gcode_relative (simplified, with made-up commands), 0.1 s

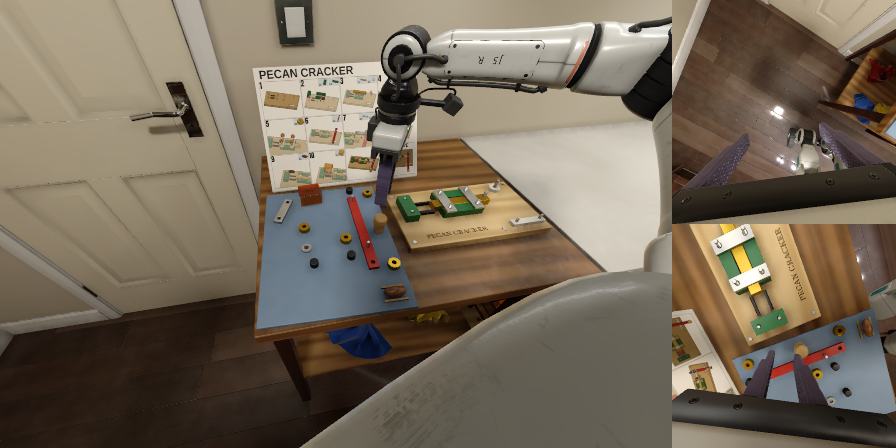R 464 -342 90, 0 0 -100, -64 77 0, 34. L 347 349 190, 0 0 -100, 33 -94 0, 128. Base. Head -29 46. Camera 140 -40 438, 61 -34 -72, -49 -87 0

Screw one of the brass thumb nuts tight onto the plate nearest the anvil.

T1 G91 G1 X7.2 Y21.7 Z-0.2 A-0.4 B0.2 C5.9 S34.2
